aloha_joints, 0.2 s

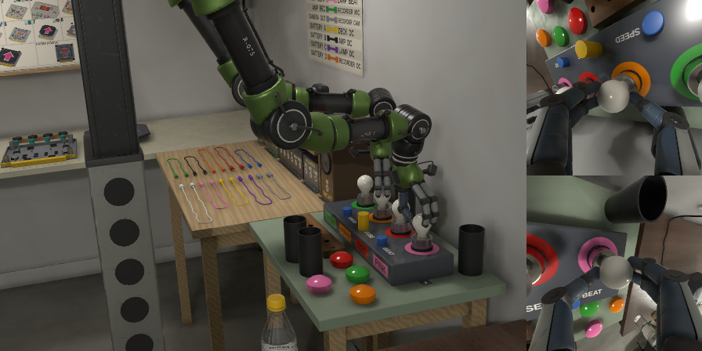R joints -12 17 70 12 -87 89, 564 -164 121, 9 -46 -88, 19 -86 47, 34, tips 0 -25 145, 12 26 146, -12 26 146. L joints -14 23 62 -12 -83 -97, 567 55 123, -18 -44 -88, 33 82 -47, 35, tips 0 27 145, 12 -26 146, -12 -25 146. Torso joints 815. Base. Camera -149 -1471 713, 24 92 -30, 96 -27 -6
[-0.246, 0.395, 1.077, -0.206, -1.447, -1.686, 0.28, 0.000, 0.027, 0.145, 0.012, -0.026, 0.146, -0.012, -0.025, 0.146, -0.207, 0.291, 1.225, 0.205, -1.523, 1.554, 0.27, 0.000, -0.025, 0.145, 0.012, 0.026, 0.146, -0.012, 0.026, 0.146, 0.815, 0.000, 0.000, 0.000]

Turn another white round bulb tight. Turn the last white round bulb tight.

[-0.263, 0.465, 0.968, -0.169, -1.305, -2.184, 0.16, 0.000, 0.015, 0.141, 0.012, -0.015, 0.143, -0.012, -0.016, 0.144, -0.190, 0.368, 1.112, 0.177, -1.362, 2.130, 0.15, 0.000, -0.011, 0.140, 0.012, 0.016, 0.144, -0.012, 0.016, 0.144, 0.815, 0.000, 0.000, 0.000]
